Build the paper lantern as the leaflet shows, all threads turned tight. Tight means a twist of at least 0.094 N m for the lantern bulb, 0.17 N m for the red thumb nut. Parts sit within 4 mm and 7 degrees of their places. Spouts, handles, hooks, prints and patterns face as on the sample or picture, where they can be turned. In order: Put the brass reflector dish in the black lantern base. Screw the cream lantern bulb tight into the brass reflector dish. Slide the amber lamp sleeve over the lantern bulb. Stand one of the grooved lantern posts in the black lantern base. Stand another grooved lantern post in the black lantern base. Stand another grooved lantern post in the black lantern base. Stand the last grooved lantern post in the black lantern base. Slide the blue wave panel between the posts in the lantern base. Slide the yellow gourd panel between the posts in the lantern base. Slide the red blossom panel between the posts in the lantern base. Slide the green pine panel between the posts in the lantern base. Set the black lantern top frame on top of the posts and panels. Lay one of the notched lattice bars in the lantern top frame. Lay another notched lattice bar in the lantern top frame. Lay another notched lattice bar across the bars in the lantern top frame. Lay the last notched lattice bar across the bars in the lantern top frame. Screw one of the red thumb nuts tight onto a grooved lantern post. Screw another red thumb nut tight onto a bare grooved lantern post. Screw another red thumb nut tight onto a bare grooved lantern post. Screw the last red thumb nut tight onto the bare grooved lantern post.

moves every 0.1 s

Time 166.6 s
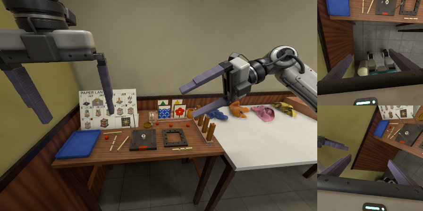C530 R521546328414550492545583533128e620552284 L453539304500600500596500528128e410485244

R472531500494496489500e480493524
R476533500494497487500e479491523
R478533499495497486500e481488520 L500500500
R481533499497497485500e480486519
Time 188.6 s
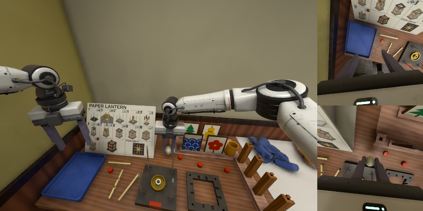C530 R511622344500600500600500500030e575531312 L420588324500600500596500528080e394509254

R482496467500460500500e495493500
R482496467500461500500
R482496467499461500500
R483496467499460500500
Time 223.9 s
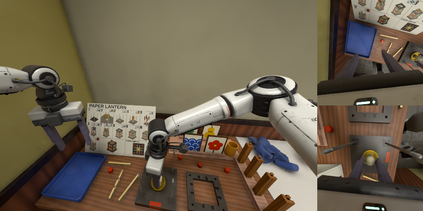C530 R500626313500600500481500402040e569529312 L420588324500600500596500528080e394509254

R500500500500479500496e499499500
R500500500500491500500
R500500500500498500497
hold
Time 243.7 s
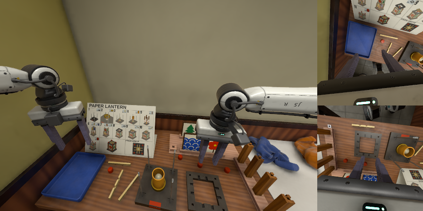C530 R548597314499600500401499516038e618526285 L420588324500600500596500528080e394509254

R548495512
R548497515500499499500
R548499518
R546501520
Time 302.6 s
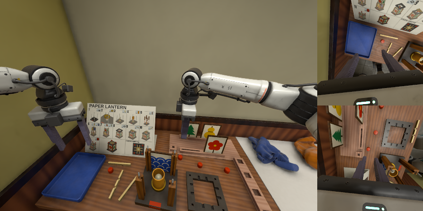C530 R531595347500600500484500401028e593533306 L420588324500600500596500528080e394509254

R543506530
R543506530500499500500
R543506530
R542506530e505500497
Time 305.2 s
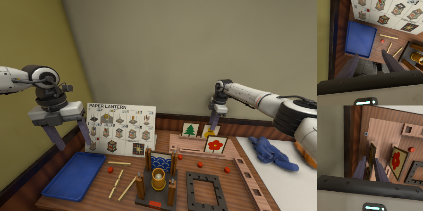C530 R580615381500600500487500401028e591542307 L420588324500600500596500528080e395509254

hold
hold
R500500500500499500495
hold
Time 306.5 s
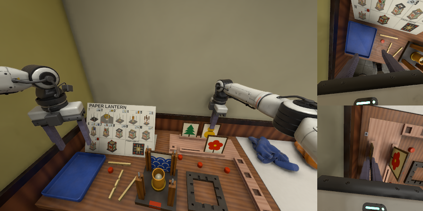C530 R580615381500600500488500401005e591543307 L420588324500600500596500528080e395509254

R500475500500500500505
R500469500
R500469500
R500469500
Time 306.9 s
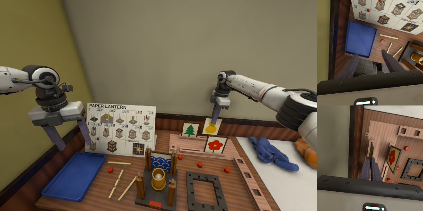C530 R580603381500600500488500401005e591537307 L420588324500600500596500528080e395509254

R500469500
R499469500
R499470500
R498470498
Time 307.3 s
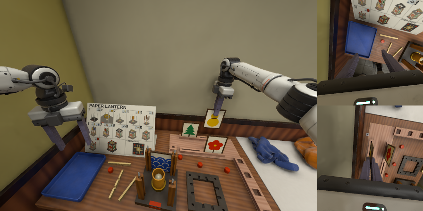C530 R580589381500600500488500401005e589531307 L420588324500600500596500528080e395509254

R495470496500501500500
R489471492500505500500
R483473486500510500500
R473476478499516500500
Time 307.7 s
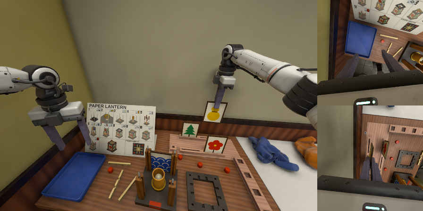C530 R575576378500600501480501402005e591525306 L420588324500600500596500528080e395509254

R465479472499521500500e513489491
R460481469499522500500
R459483467499522501500
R459485467499523501500
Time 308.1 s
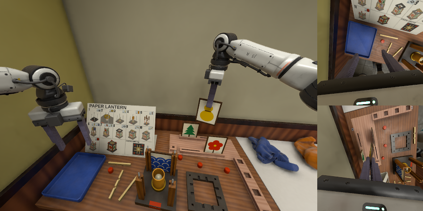C530 R558567364501600500450501414005e595522302 L420588324500600500596500528080e395509254

R459487468500523501500e499488497
R458489468499523501500e495484497
R457491467499523501500
R457494466499523500500
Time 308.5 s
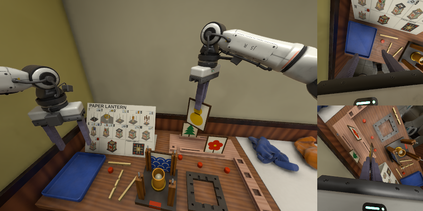C530 R540562350500600500423500436005e593516302 L420588324500600500596500528080e395509254

R457496467499524500500
R457499467500524501500
R457502467500524501500
R458504467499524501500e480488503
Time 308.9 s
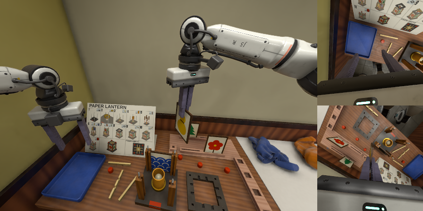C530 R521561335500600501405501468005e586512303 L420588324500600500596500528080e395509254

R457506467499523501500e477488503
R457507467500523500500
R459507468500523500500
R465506472500520501500
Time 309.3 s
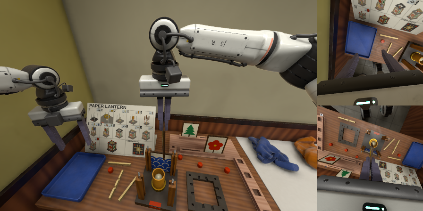C530 R502564320501600501400501503005e574507304 L420588324500600500596500528080e395509254

R473505478499516501500
R485503488499509501500
hold
hold
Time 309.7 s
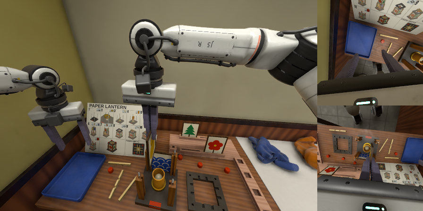C530 R495566314500600500402500518005e569506305 L420588324500600500596500528080e395509254

R500500501500500500500
hold
R499500500
R491502502
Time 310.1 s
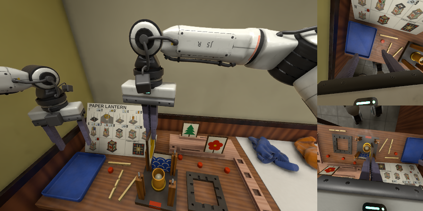C530 R494566314500600500402500518005e569506305 L420588324500600500596500528080e395509254

R482504504500501500500
R480510505
R484514504
R492516502
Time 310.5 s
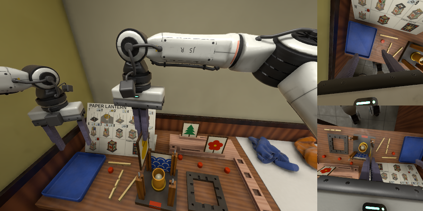C530 R487570315500600500402501519005e561507306 L420588324500600500596500528080e395509254

R497516501
R500513500
R500510500
R500508500
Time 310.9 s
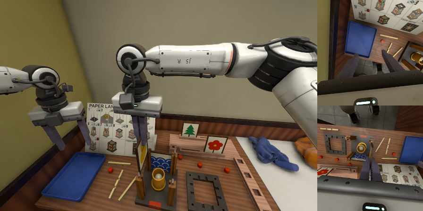C530 R486576316500600500402500519005e561510307 L420588324500600500596500528080e395509254

R500507500
hold
R500501500
hold
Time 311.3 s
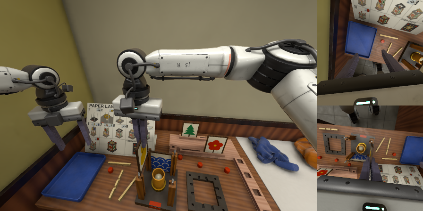C530 R486578316500600500402500519005e561511308 L420588324500600500596500528080e395509254

hold
R500513500
R500527500
R501534500
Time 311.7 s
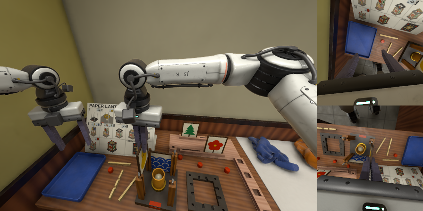C530 R486585316500600500402500519005e561513309 L420588324500600500596500528080e395509254

R500535500
R500536500
R500536500e497513504
R500532500
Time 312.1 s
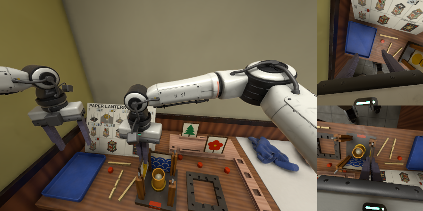C530 R486601316500600500402500519005e560520311 L420588324500600500596500528080e395509254

R500526500
R500518500
R500511500
R500508500
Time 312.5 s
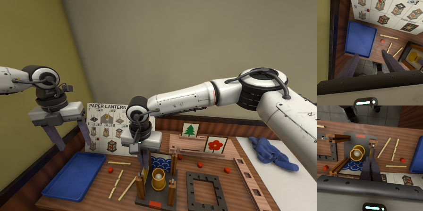C530 R486609316500600500402500519005e559524312 L420588324500600500596500528080e395509254

R500507500
R500505500
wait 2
R500501500500500500515
hold
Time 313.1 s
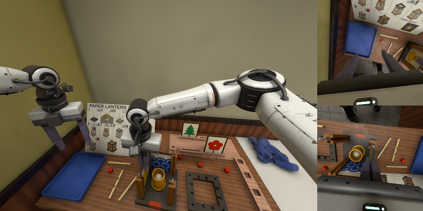C530 R486610316500600500402500519005e559525312 L420588324500600500596500528080e394509254

hold
hold
hold
hold
hold
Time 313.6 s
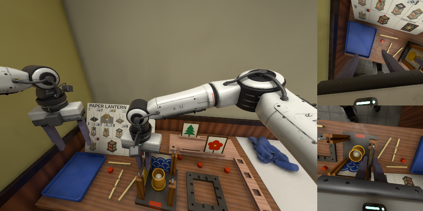C530 R486611316500600500402500519020e559525312 L420588324500600500596500528080e395509254

hold
hold
R500486500
R502473502
R509466508500495500500
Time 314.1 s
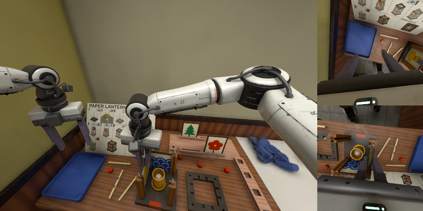C530 R486605316500600500402500519020e560522311 L420588324500600500596500528080e395509254

R519466515500489500508
R528475524500483500500
R535486530500479500500
R538490532500477499500
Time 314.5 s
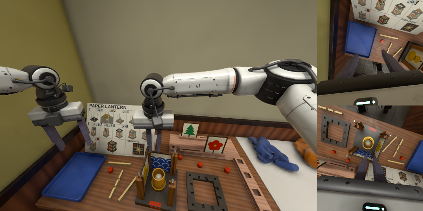C530 R498593326499600500400499495026e572520310 L420588324500600500596500528080e394509254

R539491531500477499500
R539492530500477500500
R541494528500476500500
R543497526500476499500e525503492
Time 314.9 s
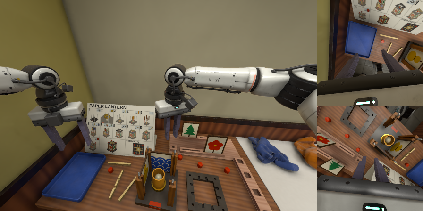C530 R516590339499600500408499460028e584522307 L420588324500600500596500528080e394509254

R544500523500476499500e525503491
R545502520500476500500e526506490
R547505517500476500500
R548508513500476500500
